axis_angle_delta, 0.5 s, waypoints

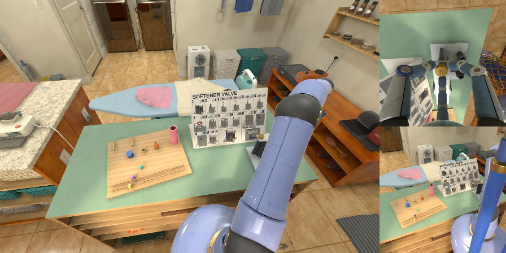R 474 -408 161, -1 1 -100, -84 54 1, 32, tips 0 -25 146, 20 12 146, -21 11 146. Base. Camera 20 140 750, 69 -9 -72, -13 -99 0

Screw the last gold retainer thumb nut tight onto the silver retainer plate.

position: 0.2 0.1 0.0; rotation: 0.01 -0.01 1.00 63.9; gripper: 3.3; thumb: 0.0 0.0 0.0; index: 0.0 0.0 0.0; middle: 0.0 0.0 0.0
base: 0.0 0.0 0.0
